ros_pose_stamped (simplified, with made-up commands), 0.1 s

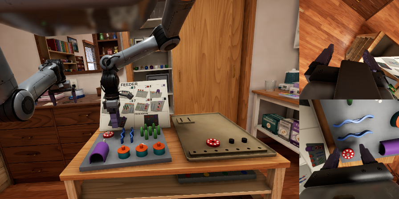R 392 28 95, 1 0 -100, -100 2 -1, 63. L 543 326 194, 28 8 -95, 30 -95 1, 94. Base. Camera -300 -103 361, 97 -6 -23, -8 -99 -8
right_pose: {position: {x: 0.3916, y: 0.0281, z: 0.0952}, orientation: {x: -0.699, y: 0.715, z: -0.002, w: 0.002}}
right_gripper: {position: 0.0628}
left_pose: {position: {x: 0.5428, y: 0.3262, z: 0.1935}, orientation: {x: -0.977, y: -0.150, z: -0.149, w: 0.020}}
left_gripper: {position: 0.0940}
base: {forward: 0.0000, left: 0.0000, turn_left: 0.000}

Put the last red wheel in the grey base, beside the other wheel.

right_pose: {position: {x: 0.3734, y: -0.0240, z: 0.0952}, orientation: {x: -0.692, y: 0.721, z: 0.002, w: 0.000}}
right_gripper: {position: 0.0698}
left_pose: {position: {x: 0.5424, y: 0.3261, z: 0.1935}, orientation: {x: -0.977, y: -0.150, z: -0.148, w: 0.020}}
